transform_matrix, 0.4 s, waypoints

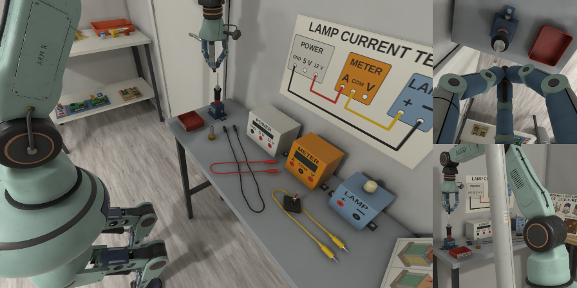R 509 156 1017, 5 2 -100, -100 7 -5, 4, tips 0 -9 146, 9 5 146, -9 5 146. Base. Camera 189 -511 1317, 33 66 -68, 90 -44 1
matrix: -0.071 -0.996 0.048 0.509 -0.997 0.072 0.022 0.156 -0.025 -0.046 -0.999 1.017; gripper: 0.004; thumb: 0.000 -0.009 0.146; index: 0.009 0.005 0.146; middle: -0.009 0.005 0.146
base: 0.000 0.000 0.000

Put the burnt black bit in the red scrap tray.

matrix: 0.003 -0.925 0.380 0.427 -0.983 0.067 0.171 0.148 -0.183 -0.375 -0.909 0.934; gripper: 0.000; thumb: 0.000 0.003 0.139; index: -0.007 -0.004 0.136; middle: 0.006 -0.005 0.136
